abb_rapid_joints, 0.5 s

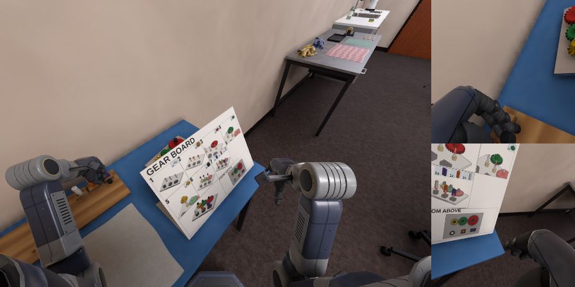R joints -9 17 6 135 -4 -115 0, 387 -181 1010, 0 0 -100, 100 0 0, 96, tips 15 -12 123, 21 106 124, 4 106 125, -13 107 122, -28 104 102. L joints 61 26 -26 105 24 -92 -13, 444 429 949, 0 0 -100, -98 -21 0, 11, tips 15 -33 124, 24 -58 125, 6 -60 125, -10 -42 56, -22 -42 51. Torso joints 615. Base. Head 0 46. Camera 113 1 1478, 70 0 -72, 0 -100 0
T_ROB_R: MoveAbsJ [-9.3,17.3,5.9,135.0,-4.0,-115.1,0.2], vmax, fine, tool0;
T_ROB_R: g_MoveTo 96.0;
T_ROB_R: Set_thumb [15.0,-12.0,123.1];
T_ROB_R: Set_index [21.1,105.6,124.2];
T_ROB_R: Set_middle [3.9,106.3,125.3];
T_ROB_R: Set_ring [-12.5,106.7,121.6];
T_ROB_R: Set_little [-28.2,104.3,102.2];
T_ROB_L: MoveAbsJ [61.1,26.0,-26.1,105.0,23.8,-91.9,-12.8], vmax, fine, tool0;
T_ROB_L: g_MoveTo 11.0;
T_ROB_L: Set_thumb [15.3,-33.0,123.9];
T_ROB_L: Set_index [24.0,-58.0,125.4];
T_ROB_L: Set_middle [6.4,-60.1,125.0];
T_ROB_L: Set_ring [-10.3,-42.0,56.1];
T_ROB_L: Set_little [-21.9,-41.7,51.1];
Set_torso [615.2];
Set_base [0.0,0.0,0.0];
Set_head [0.1,45.8];

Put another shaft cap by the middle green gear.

T_ROB_R: MoveAbsJ [-9.3,17.3,5.9,135.0,-4.0,-115.2,0.2], vmax, fine, tool0;
T_ROB_L: MoveAbsJ [47.1,32.5,-30.2,96.8,22.1,-86.9,-4.1], vmax, fine, tool0;
T_ROB_L: g_MoveTo 0.0;
T_ROB_L: Set_thumb [16.2,-44.6,120.4];
T_ROB_L: Set_index [22.6,-52.3,123.4];
T_ROB_L: Set_middle [6.1,-53.6,122.4];
T_ROB_L: Set_ring [-10.0,-41.8,56.2];
T_ROB_L: Set_little [-21.3,-41.2,51.5];
